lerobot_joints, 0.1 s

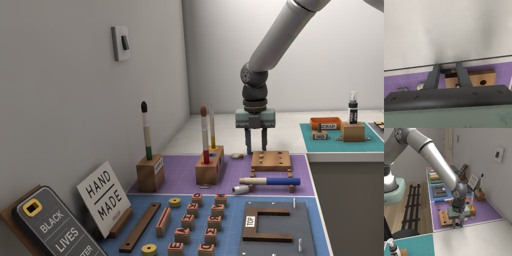R joints 43 51 3 86 -3 42 54, 484 -391 13, 0 0 -100, -100 5 0, 32. Torso joints 519. Base. Camera 442 718 374, 20 -95 -25, -98 -19 -7
{"j1.pos": 43.1, "j2.pos": 51.4, "j3.pos": 2.7, "j4.pos": 86.2, "j5.pos": -3.2, "j6.pos": 42.4, "j7.pos": 53.9, "grip.pos": 29, "t1.pos": 518.5, "forward.pos": 0.0, "left.pos": 0.0, "turn_left.pos": 0.0}

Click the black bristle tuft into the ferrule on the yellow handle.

{"j1.pos": 43.1, "j2.pos": 51.1, "j3.pos": 2.7, "j4.pos": 86.3, "j5.pos": -3.2, "j6.pos": 42.7, "j7.pos": 53.9, "grip.pos": 26, "t1.pos": 518.6, "forward.pos": 0.0, "left.pos": -0.1, "turn_left.pos": 0.0}
